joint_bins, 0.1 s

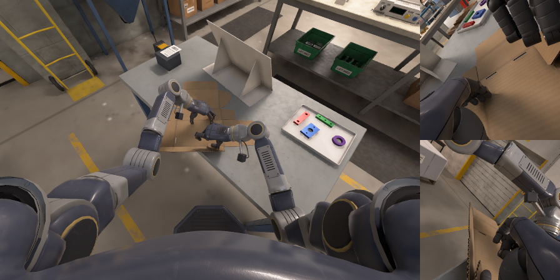R joints 26 9 -38 91 64 -71 -70, 422 21 857, 10 43 -90, 20 87 44, 30, tips 16 16 107, 16 78 107, 6 44 74, -10 40 66, -21 39 60. L joints -2 43 -11 49 43 -81 -77, 567 41 816, 1 -1 -100, -11 99 -1, 81, tips 14 2 124, 21 -95 126, 4 -94 125, -12 -96 122, -28 -97 106. Torso joints 609. Base. Head 0 60. Camera 97 0 1453, 50 0 -87, 0 -100 0

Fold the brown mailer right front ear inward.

126 135 128 125 128 128 132 81 128 128 128 128 128 128 128 128 128 128 128 128 128 128 128 128 128 128 128 128 128 128 217 128 128 128 128 128 128 128 128 128 128 128 128 128 128 128 128 128 128 128 128 128
